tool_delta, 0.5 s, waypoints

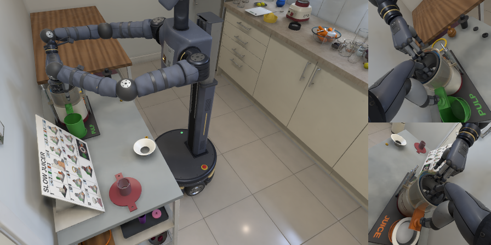R -628 747 1085, -1 100 -1, 33 0 -94, 51, tips 15 12 125, 23 79 126, 5 78 125, -10 40 66, -21 39 59. L -561 747 954, -1 100 -1, 55 0 -84, 51, tips 15 -12 125, 24 -78 125, 6 -78 125, -10 -40 66, -21 -39 59. Base. Camera 1718, 3 69 72, 100 -4 0

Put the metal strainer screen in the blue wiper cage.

R500503500500500501501t500500500i500502500m500499499r500500500l500500500 L500500499500500500501t500500500i500498500m500501499r500500500l500500500 B500500500
